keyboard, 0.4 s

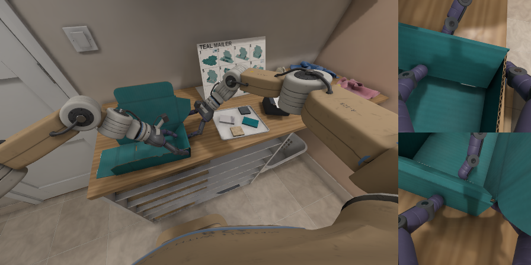R -59 434 390, -70 63 -33, -53 -15 83, 57, tips 0 -35 146, 0 39 147. L -78 430 312, 62 74 25, 49 -12 -86, 91, tips 0 52 147, 0 -55 147. Base. Camera 480, 0 76 65, 100 0 0

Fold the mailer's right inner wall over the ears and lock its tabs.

R> s1 z14 thumb 0 -8 0 index 0 7 0 L> a1 r1 w1 x18 index 0 3 0
